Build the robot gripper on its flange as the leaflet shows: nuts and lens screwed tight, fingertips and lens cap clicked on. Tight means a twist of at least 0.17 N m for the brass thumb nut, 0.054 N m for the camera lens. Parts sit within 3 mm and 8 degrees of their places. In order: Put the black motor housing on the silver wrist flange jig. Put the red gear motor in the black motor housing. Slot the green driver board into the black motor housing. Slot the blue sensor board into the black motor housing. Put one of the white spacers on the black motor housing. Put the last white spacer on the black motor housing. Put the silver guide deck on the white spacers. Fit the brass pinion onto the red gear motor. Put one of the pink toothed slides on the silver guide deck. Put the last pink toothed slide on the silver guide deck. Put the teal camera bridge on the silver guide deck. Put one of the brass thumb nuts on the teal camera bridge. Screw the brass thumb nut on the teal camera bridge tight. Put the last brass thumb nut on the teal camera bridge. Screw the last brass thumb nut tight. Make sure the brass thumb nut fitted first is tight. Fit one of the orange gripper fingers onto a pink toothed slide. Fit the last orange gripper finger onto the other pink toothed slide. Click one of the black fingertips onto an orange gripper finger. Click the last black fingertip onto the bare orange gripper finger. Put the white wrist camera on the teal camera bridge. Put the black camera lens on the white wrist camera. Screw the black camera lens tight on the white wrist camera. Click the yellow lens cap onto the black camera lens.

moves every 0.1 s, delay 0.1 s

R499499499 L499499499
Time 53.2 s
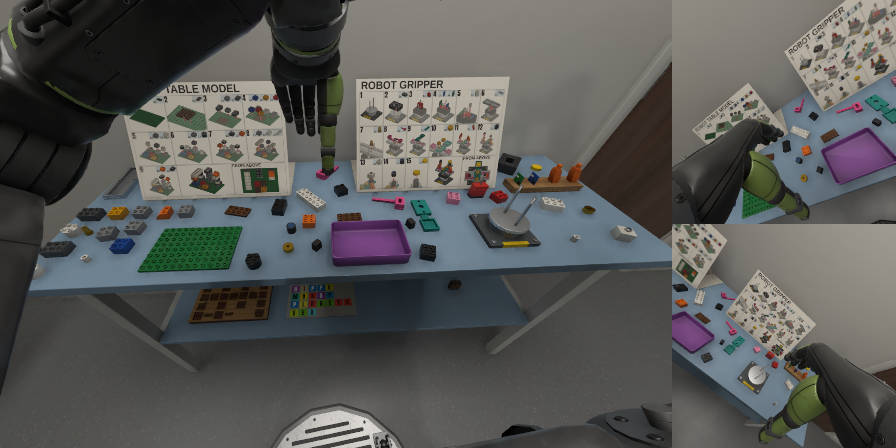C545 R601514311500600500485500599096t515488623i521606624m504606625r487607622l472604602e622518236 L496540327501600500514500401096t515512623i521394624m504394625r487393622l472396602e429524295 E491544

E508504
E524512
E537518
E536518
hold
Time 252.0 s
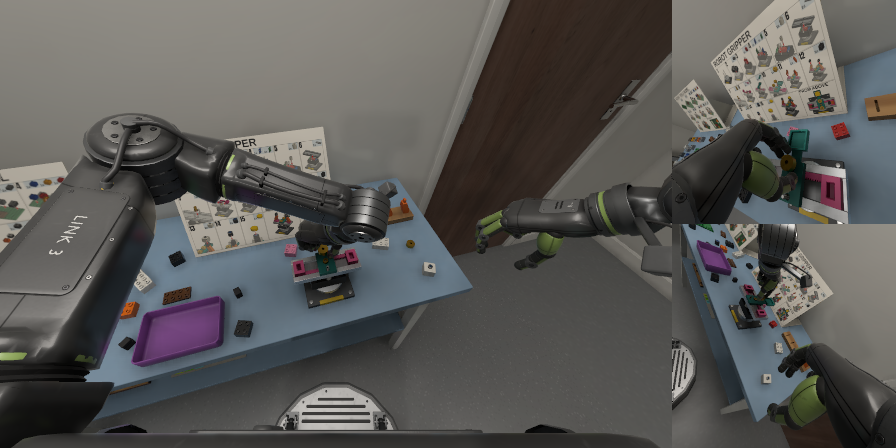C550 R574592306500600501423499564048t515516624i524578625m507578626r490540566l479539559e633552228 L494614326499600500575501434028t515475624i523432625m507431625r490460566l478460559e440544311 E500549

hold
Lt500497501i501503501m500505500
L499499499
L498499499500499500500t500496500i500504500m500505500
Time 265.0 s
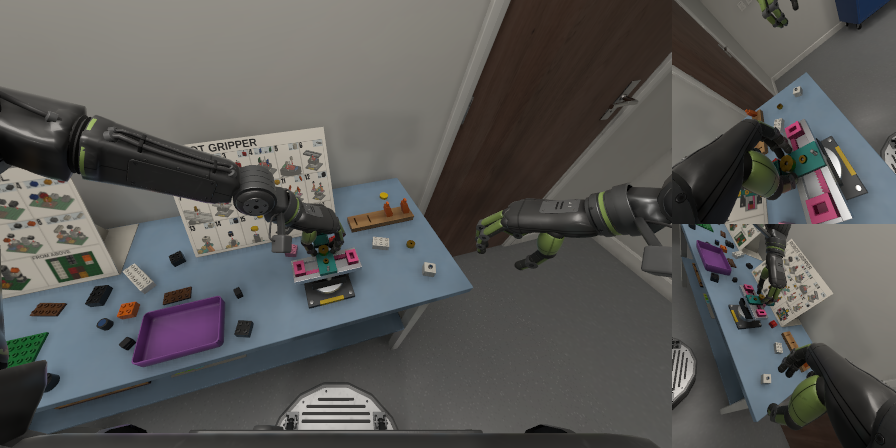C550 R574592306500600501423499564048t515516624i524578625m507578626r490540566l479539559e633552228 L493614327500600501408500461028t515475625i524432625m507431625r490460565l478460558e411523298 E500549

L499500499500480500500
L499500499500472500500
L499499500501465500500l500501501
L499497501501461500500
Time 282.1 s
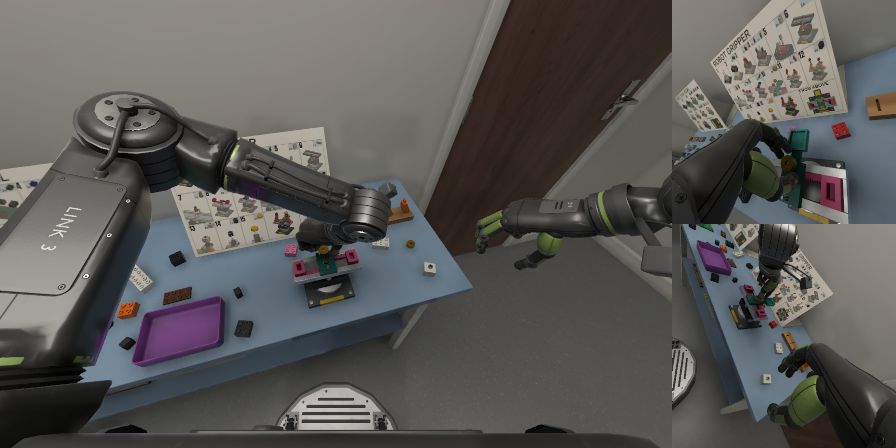C550 R574592306500600501423499564048t515516624i524578625m507578626r490540566l479539559e633552228 L494614326499600500575501434028t515475624i524432626m506432625r490460566l479461560e443538310 E500549

hold
Lt500497500i500504500m500504500
Lt500497500i500501499
Lt500499500i499503499m500501500
L499499499t501489497i499507498m500505498r500500498l500500498
Lt502479493i498512497m499510496r500500497
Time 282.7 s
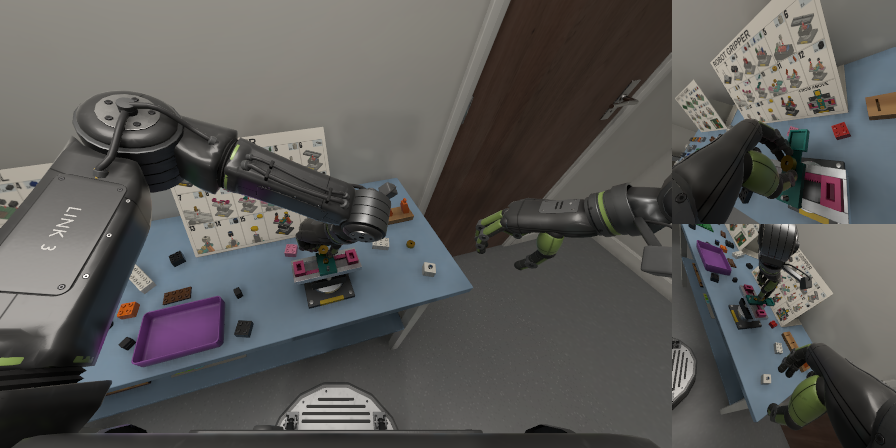C550 R574592306500600501423499564048t515516624i524578625m507578626r490540566l479539559e633552228 L494614326499600500575501434018t515470624i524437625m507437625r490460565l479461559e443538310 E500549

L499499499501501500500t502475490i498514495m499512494l501500497
L499499499500518499500t503476491m499511495r500500497
L498499499500539499500t503475491i498515495m500512495r500500497l501499498e475488496
L498499499500550499500t503476491m500511495r500500497l500500498
L498499499500552500500t502476491r500500497l500500498e461486490
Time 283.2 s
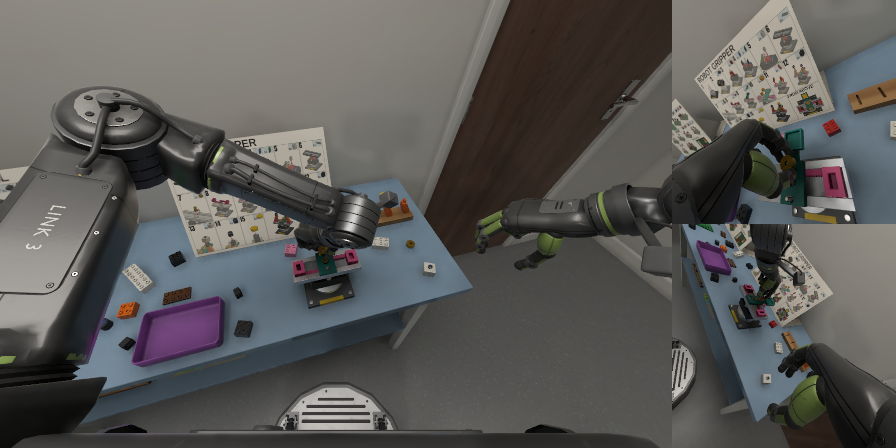C550 R574592306499600501423499564048t515516624i524578625m507578626r490540566l479539559e632552228 L494615327499600500546501411016t516469624i525438625m506439624r490460562l479460556e433535309 E500549

L499499499500553500500t502479493i497512496m500509497r500500497l500500498
L499499498500553500500t501482494i497511496m500507497l500499498e453495485
L499499498499553499500t501484495i497510497m500506498r500499497l500499498e455493482
L499500498499553499500t500487496i498509497m499505497l500499498
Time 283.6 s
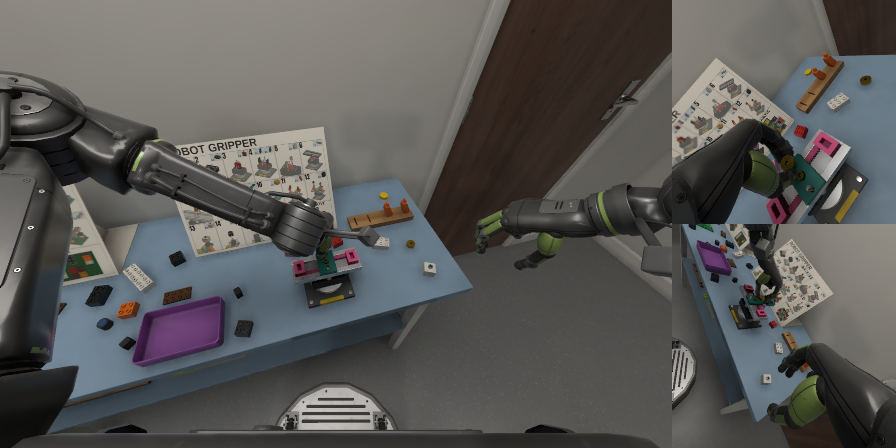C550 R574592306499600501423499564048t515516624i524578625m507578626r490540566l479539559e633552228 L494614327499600501468500405016t516469624i524438626m506439625r490460559l479460553e415531303 E500549

L499499498500543499500t500488497i498508498m500505498
L499499498500530499500i498509497m500505498r499499499l500499499e495485492
L499500499499523500500t501485495i498511496m500507497
L499500498499522500500r499498499
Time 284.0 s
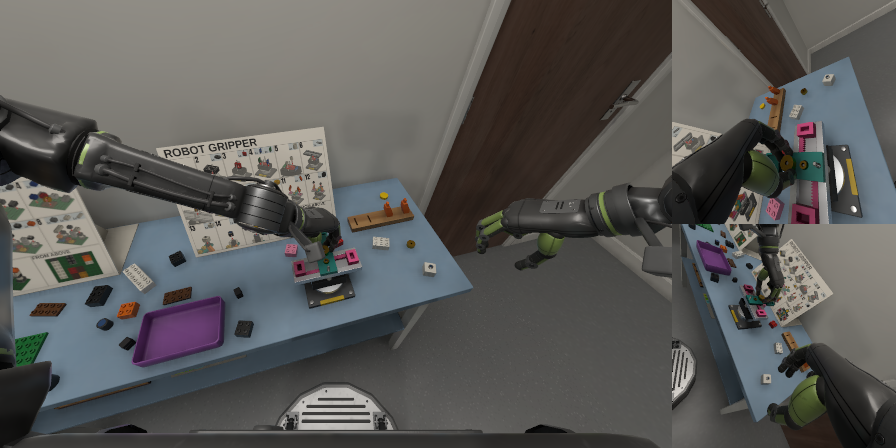C550 R574592305500600501423499564048t515516624i524578625m507578626r490540566l479539559e633552227 L494614326500600501421501438017t515469624i524437626m506438625r490459557l478459551e411524298 E500549

L499500498499521499500t501485495i499511497
L498499499500516500500t502482494i498512496m500509496e518483499
L499499499500512500500t503479493i498514496m500511496
L499499499499511499500m500510496
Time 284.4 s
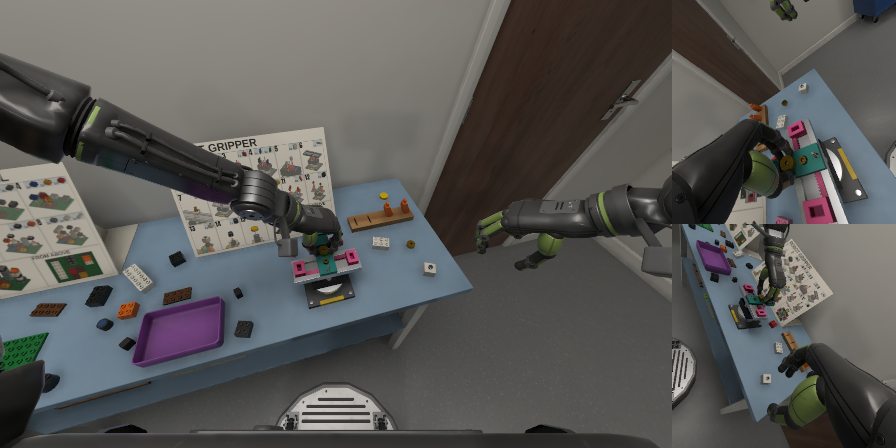C550 R574592305499600501423499564048t515516624i524578625m507578626r490540566l479539559e632552227 L493614327500600501407500462016t515469624i524438626m506438625r490457556l478458551e415518298 E500549

L499499498500512500500i498513496
L499500498500512500500t502481494i497511496m500508497e480533503
L499500498500511500500t502485495i497510496m500507497
L499499498500511500500t501487496i498508497m500505498e488528502
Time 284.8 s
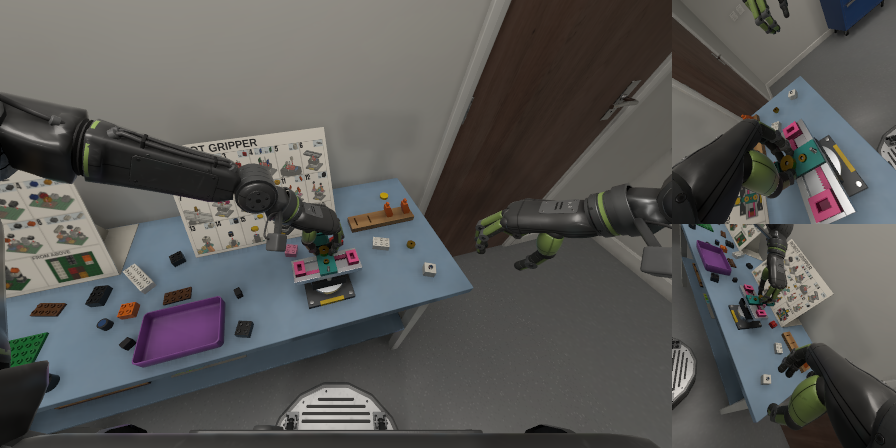C550 R574592305500600501423499564048t515516624i524578625m507578626r490540566l479539559e633552227 L494614327501600501402501478016t515469624i524438626m506439625r490457556l478458551e407531299 E500549

L499499498500511500500t501489497i499508498m500504498
L498499498500511500500
L498500499500516501500t502486496i498509497m499505498
L499500499500528501500t502487496
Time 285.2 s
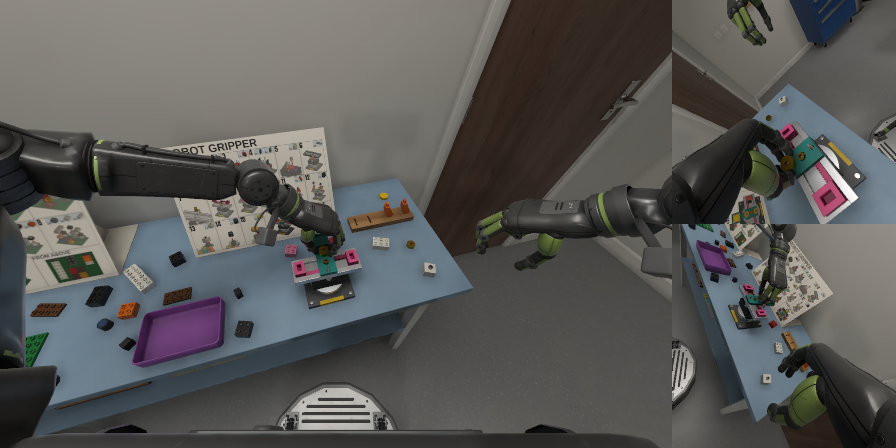C550 R574592305500600501423499564048t515516624i524578625m507578626r490540566l479539559e633552227 L494614327501600501400501495017t515469624i525438626m507438625r490457556l478458551e404541300 E500549

L499499499500539500500t502488497
L499499499500546499500t502486496i498510497m500506498e526525516
L499499500500551499500t502484495i498511496m500507497
L499499500500553500500t501484495e544511518
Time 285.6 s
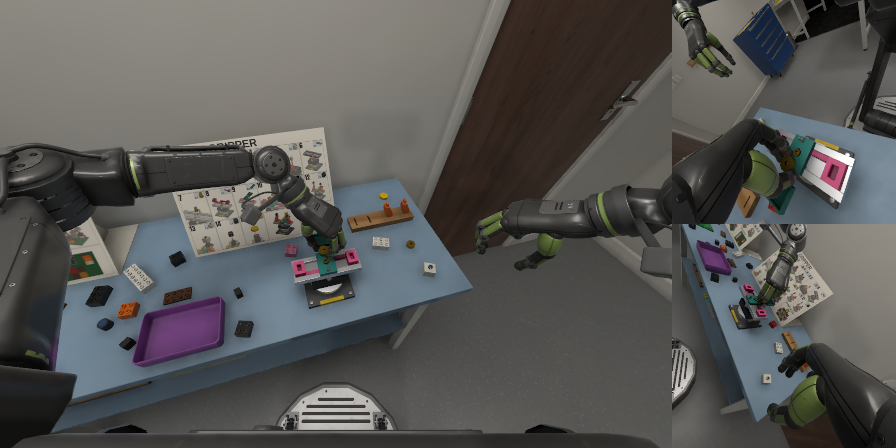C550 R574592305500600501423499564048t515516624i524578625m507578626r490540566l479539559e633552227 L494614327501600500415501552016t516470624i524438626m505439625r490457556l478458551e414552306 E500549

L499499499500554500500
L499499500500554500500t500484495e551502513
L499499500500553500500
L499498500501548501500t500482494i498512496
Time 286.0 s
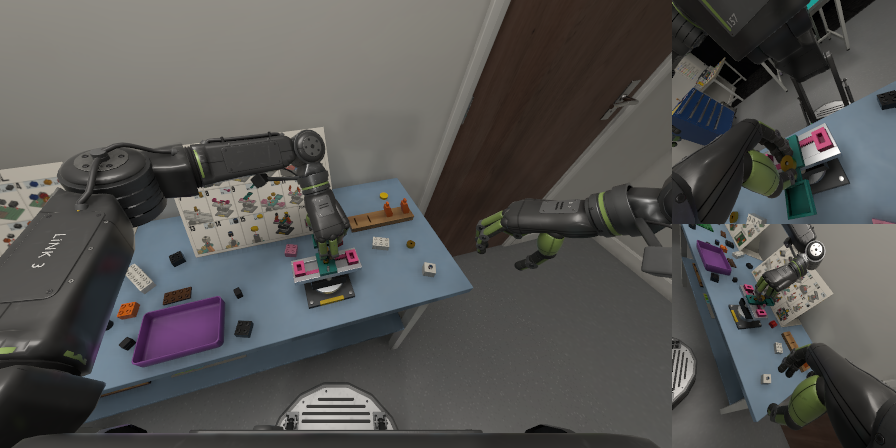C550 R574592305500600501423499564048t515516624i524578625m507578626r490540566l479539559e633552227 L494614327502600499469502595016t516469624i524438625m505439625r490457556l478458551e429554310 E500549

L499498500501541501500e534496503
L499498500501526501500
L499498500501510501500
hold
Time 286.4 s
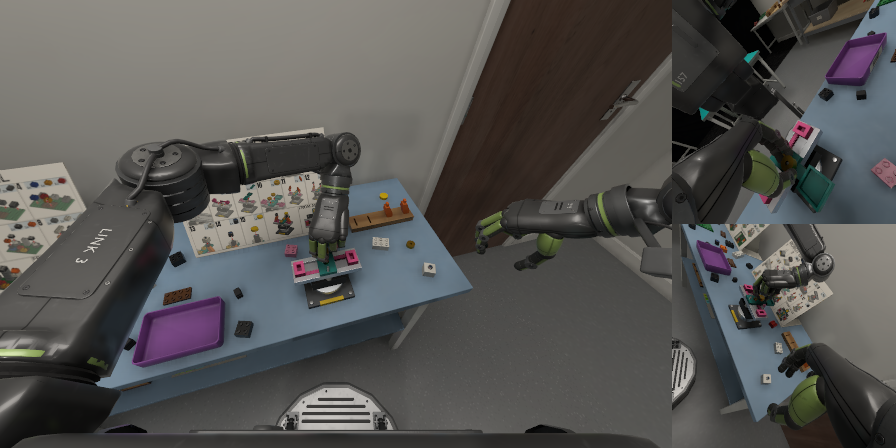C550 R574592305500600501423499564048t515516624i524578625m507578626r490540566l479539559e632552227 L494615327501600498526502597016t516469624i524438626m505439625r490457556l478458551e442553312 E500549

hold
hold
hold
L499498499501478500500t499490497i499507498m501504498
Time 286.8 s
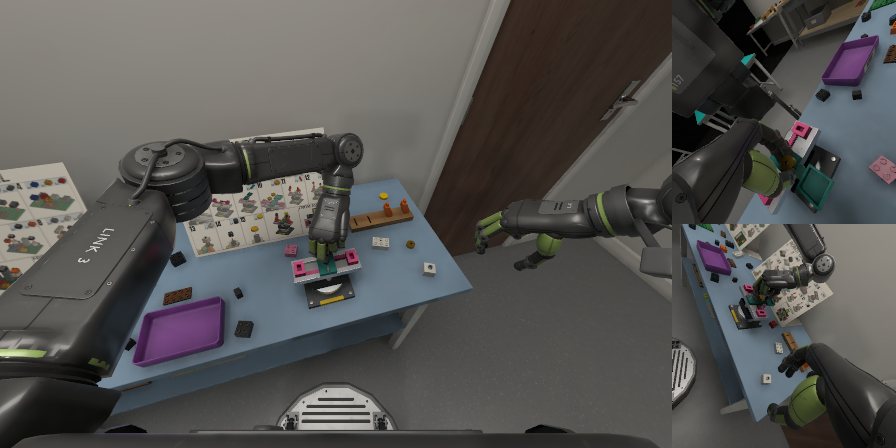C550 R574592305500600501423499564048t515516624i524578625m507578626r490540566l479539559e633552227 L494615327500600499527501596016t516469624i524438626m505439625r490457556l478458551e443553312 E500549

L498498499501456500500t500498500i500501500m500501500e466501498
L498498499500448499500t500502500i500498500m500499500
L498498499500446500500t501504500i500496500m499497500e453499492
L498499498500446500500t501504500i499496500m499496500
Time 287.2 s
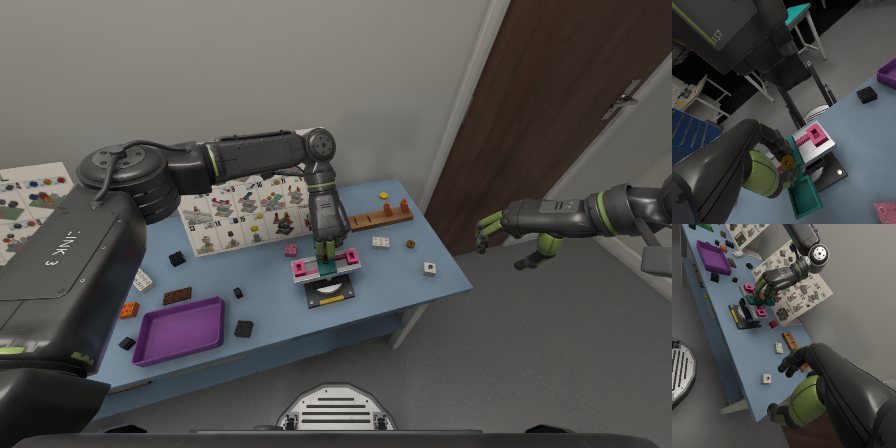C550 R574592305500600501423499564048t515516624i524578625m507578626r490540566l479539559e633552227 L494614327500600500458500591021t515472624i524435626m506436625r490457556l478458551e426553310 E500549

L499499498500446500500e452493484
L499500498501446499500t501501500i500497500m500498500
L498500498501447499500t500501500m501498500r500502503l500500503e463482482
L498500498500452499500r500502506l500501504
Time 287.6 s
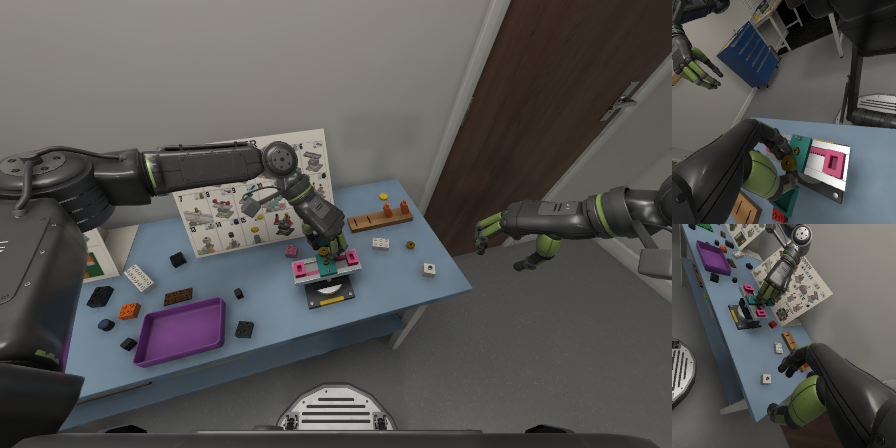C550 R574593305499600501423499564048t515516624i524578625m507578626r490540566l479539559e633552227 L494615327500600500406500533027t516474624i524431626m505433625r490458557l478458552e408549303 E500549

L499499498501457500500r500501504l501502506e487468488
L500499498501463500500r500500502l501501503e501457492
L500499498500473499500r500500502l500500502
L500498499500481499500l500500502e515464497
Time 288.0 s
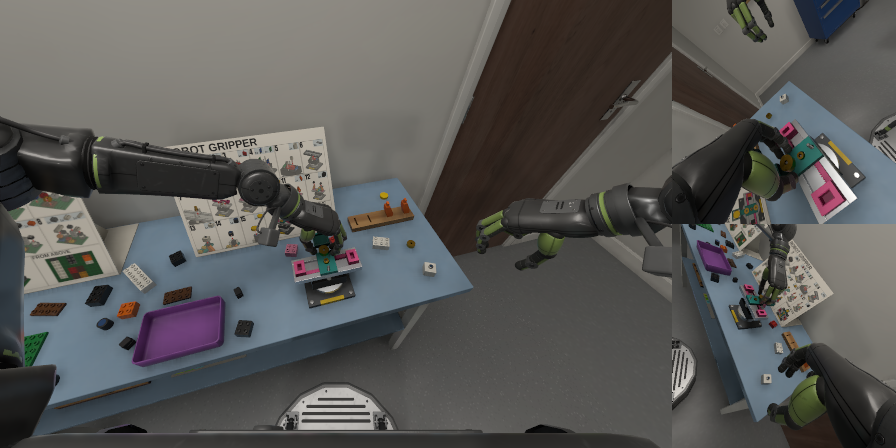C550 R574592306499600501423499564048t515516624i524578625m507578626r490540566l479539559e633552228 L494614327500600501402500480028t516474624i524431626m506432625r490459561l478460557e406533299 E500549

L499500499500483500500r500500502
L498499499500483500500r500500502e519471498
L499499498500483500500r500500502e505492499
L499499498500482500500r500500502l501501501e490514501
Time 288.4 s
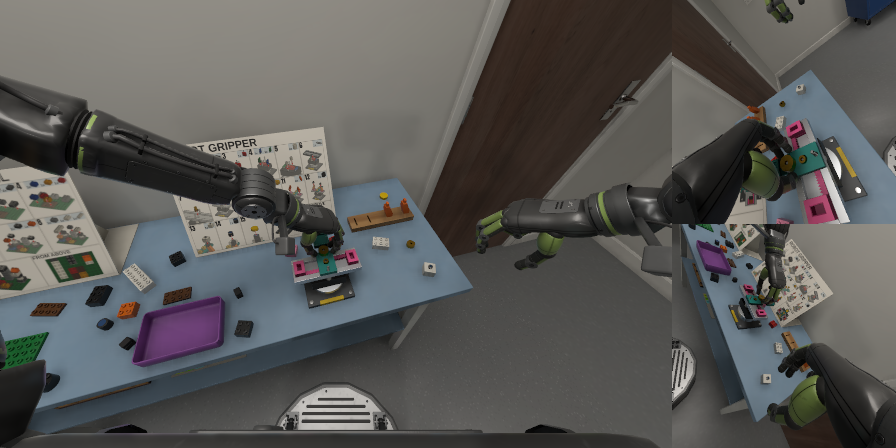C550 R574592306499600501423499564048t515516624i524578625m507578626r490540566l479539559e633552228 L493614326500600501410500456028t516475624i524431626m506432625r490459564l478460558e412522298 E500549

L499500499500474500500e480535504
L498499500500463500500r500500501
L499498501501456500500
L501498500502451500500
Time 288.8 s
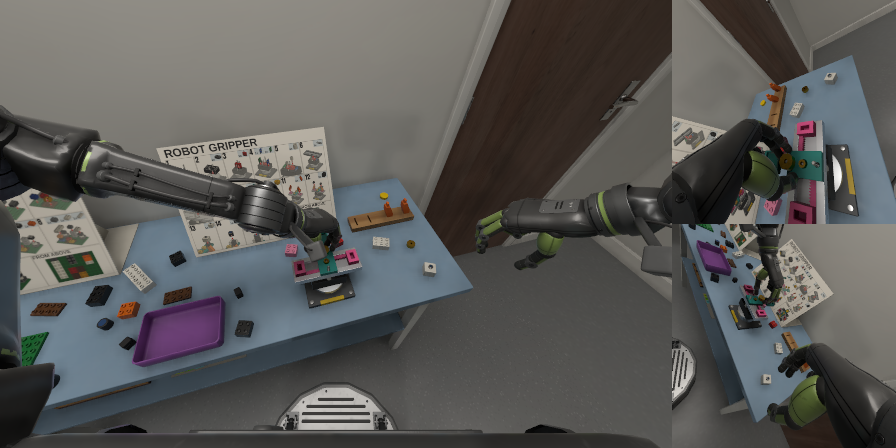C550 R574592306500600501423499564048t515516624i524578625m507578626r490540566l479539559e633552228 L494614326500600500442500418028t516475624i524431626m506432625r490459565l479461559e409535301 E500549

L501498499501448500500e539507519
L501498499500447501500
L500498499500446501500
L499499499500446501500e549509513
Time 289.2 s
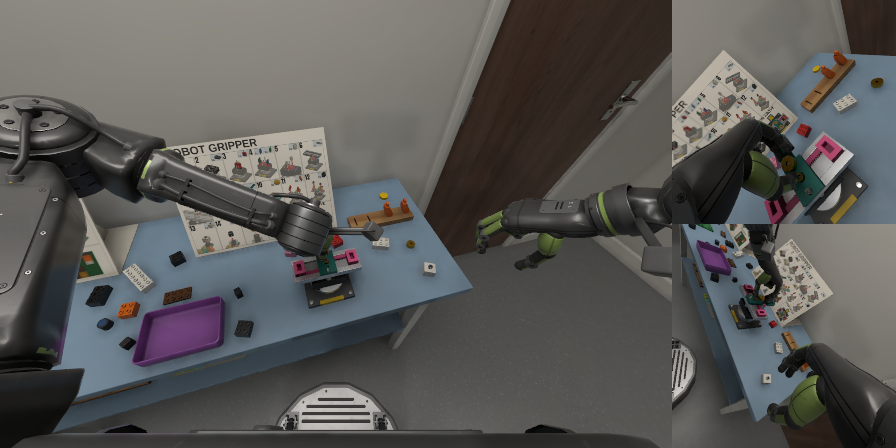C550 R574592306500600501424499564048t515516624i524578625m507578626r490540566l479539559e632552228 L494614327500600500518500402028t516475624i524431626m506432625r490459565l479461559e426539308 E500549

L499500499500450501500e545504509
L500500498500457501500
L500500498500468501500e526506503
L499500498500484501500
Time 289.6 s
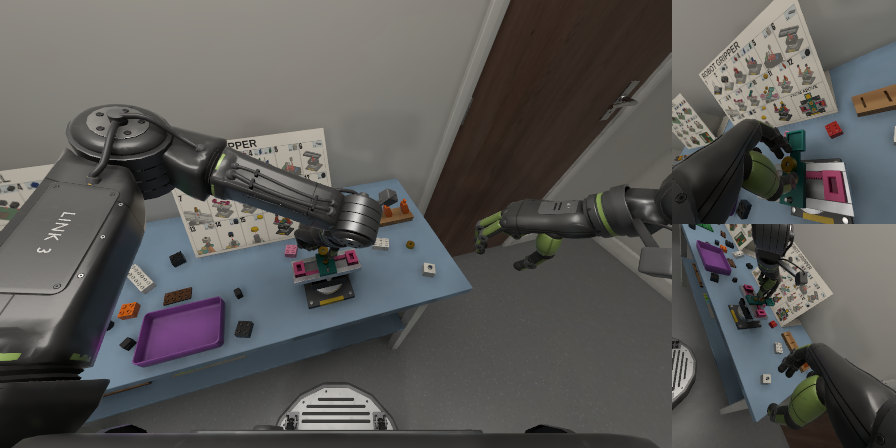C550 R574592306500600501423499564048t515516624i524578625m507578626r490540566l479539559e632552228 L494614327500600500573500432028t516475624i524431626m506432625r490459565l479461559e440542311 E500549

hold
hold
hold
Lt499496501i499507500m501505500
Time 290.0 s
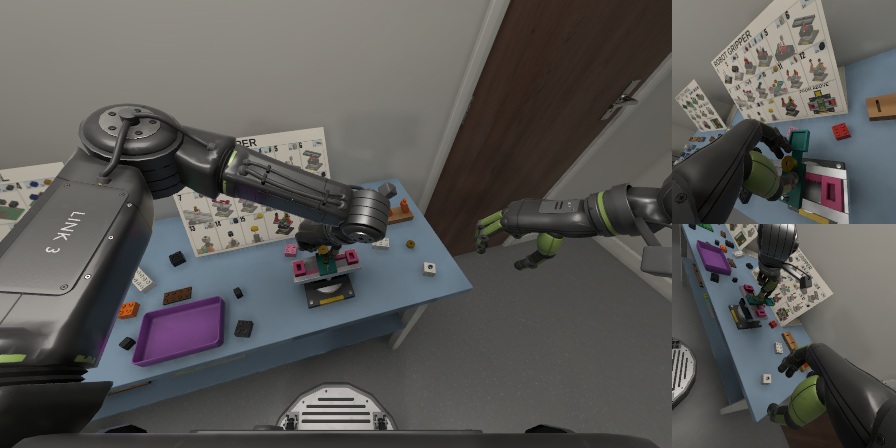C550 R574592306500600501423499564048t515516624i524578625m507578626r490540566l479539559e633552228 L494614327499600500575501434028t516475624i524431626m506432625r490459565l479461559e441541311 E500549

hold
Lt500496500m500505500
Lt500497499i500503499m500502499
L499499498500510500500t501489497i499507498m499505498r500500499l500500499
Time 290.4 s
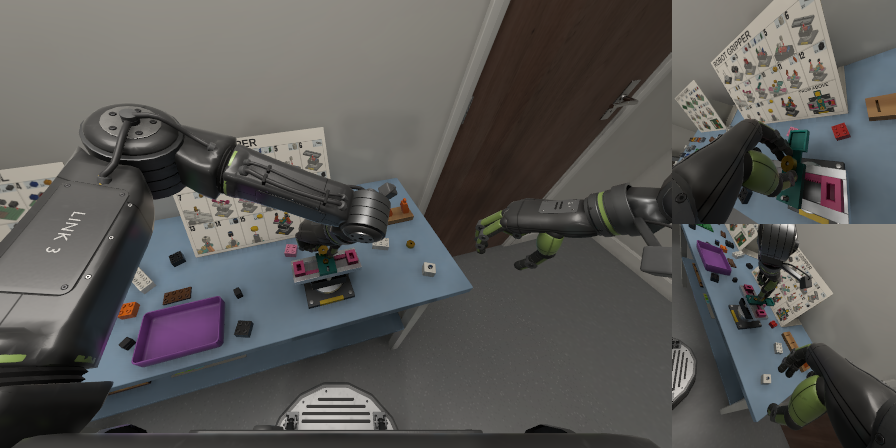C550 R574592306500600501423499564048t515516624i524578625m507578626r490540566l479539559e632552228 L494614327499600500575501434020t515471625i523436626m506436626r490459565l479461559e441541311 E500549

L499500498499530500500t502481493i499511496m500508496r500500497l500500497
L498499499499546499500t502475491i498514495m499511495l501500497e468487494
L498499499500552499500t502476491i498514495m500511495r500500497
L498499499500553499500t502476491r500500497l501499498e456490488
